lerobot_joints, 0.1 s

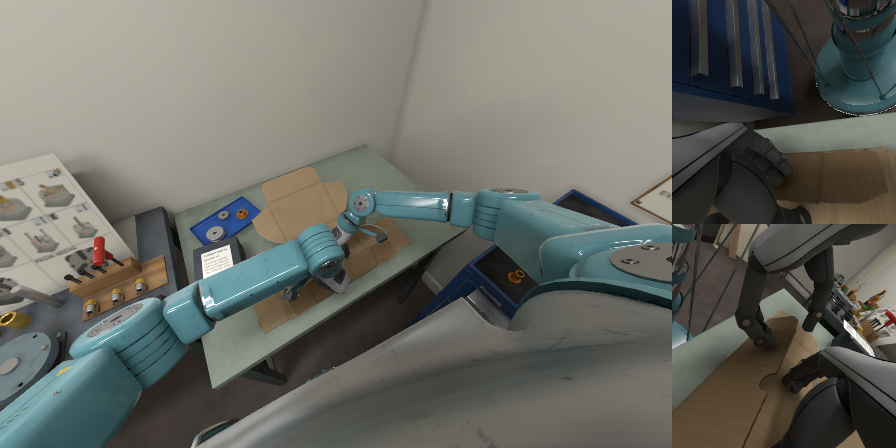R joints 49 43 -72 87 94 -53 -67, 413 -160 16, 1 2 -100, -5 100 2, 89, tips 15 -5 124, 21 99 125, 5 98 125. L joints 56 -6 -86 86 44 -84 -48, 353 -100 66, 54 28 -79, 50 65 57, 40, tips 15 -19 124, 21 -74 125, 4 -73 125. Torso joints 366. Base. Head -26 52. Camera 114 -32 615, 56 -27 -79, -43 -90 0
{"right_j1.pos": 49.3, "right_j2.pos": 43.2, "right_j3.pos": -72.1, "right_j4.pos": 86.5, "right_j5.pos": 94.3, "right_j6.pos": -52.9, "right_j7.pos": -67.3, "right_grip.pos": 93, "right_thumb_x.pos": 15.1, "right_thumb_y.pos": -5.5, "right_thumb_z.pos": 124.2, "right_index_x.pos": 21.0, "right_index_y.pos": 98.9, "right_index_z.pos": 125.4, "right_middle_x.pos": 4.6, "right_middle_y.pos": 98.1, "right_middle_z.pos": 125.0, "left_j1.pos": 56.1, "left_j2.pos": -5.7, "left_j3.pos": -86.0, "left_j4.pos": 86.0, "left_j5.pos": 43.6, "left_j6.pos": -84.1, "left_j7.pos": -47.5, "left_grip.pos": 41, "left_thumb_x.pos": 15.0, "left_thumb_y.pos": -19.0, "left_thumb_z.pos": 124.1, "left_index_x.pos": 21.1, "left_index_y.pos": -74.0, "left_index_z.pos": 125.2, "left_middle_x.pos": 3.8, "left_middle_y.pos": -73.4, "left_middle_z.pos": 124.8, "t1.pos": 366.0, "forward.pos": 0.0, "left.pos": 0.0, "turn_left.pos": 0.0, "pan.pos": -25.7, "tilt.pos": 52.0}

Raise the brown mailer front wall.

{"right_j1.pos": 49.0, "right_j2.pos": 42.6, "right_j3.pos": -72.7, "right_j4.pos": 85.4, "right_j5.pos": 93.6, "right_j6.pos": -52.8, "right_j7.pos": -67.3, "right_grip.pos": 96, "right_thumb_x.pos": 15.2, "right_thumb_y.pos": -6.1, "right_thumb_z.pos": 124.1, "right_index_x.pos": 20.9, "right_index_y.pos": 98.9, "right_index_z.pos": 125.4, "right_middle_x.pos": 2.7, "right_middle_y.pos": 103.0, "right_middle_z.pos": 126.6, "left_j1.pos": 55.3, "left_j2.pos": -6.1, "left_j3.pos": -86.9, "left_j4.pos": 89.4, "left_j5.pos": 42.3, "left_j6.pos": -86.5, "left_j7.pos": -44.1, "left_grip.pos": 40, "left_thumb_x.pos": 15.3, "left_thumb_y.pos": -19.1, "left_thumb_z.pos": 123.9, "left_index_x.pos": 21.1, "left_index_y.pos": -73.4, "left_index_z.pos": 125.0, "left_middle_x.pos": 3.2, "left_middle_y.pos": -70.9, "left_middle_z.pos": 124.8, "t1.pos": 365.5, "forward.pos": 0.0, "left.pos": 0.0, "turn_left.pos": 0.0, "pan.pos": -25.7, "tilt.pos": 52.1}
